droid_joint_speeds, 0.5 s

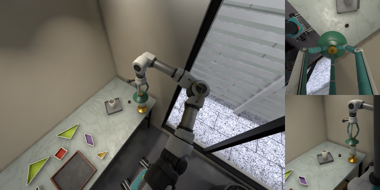R joints -24 115 42 88 -69 99 -103, 501 -424 266, 0 1 -100, 47 -88 -1, 26, tips 0 -20 198, 17 10 199, -16 10 199. Torso joints 260. Base. Camera 130 -63 975, 41 -42 -81, -72 -70 0

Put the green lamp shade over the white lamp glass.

[-0.09, -0.08, 0.00, 0.08, -0.08, -0.10, 0.03, 0.94, 0.000, 0.000, 0.000, -0.002, 0.002, 0.000, 0.000, 0.000, 0.000, 0.001, 0.000, 0.000, 0.000]
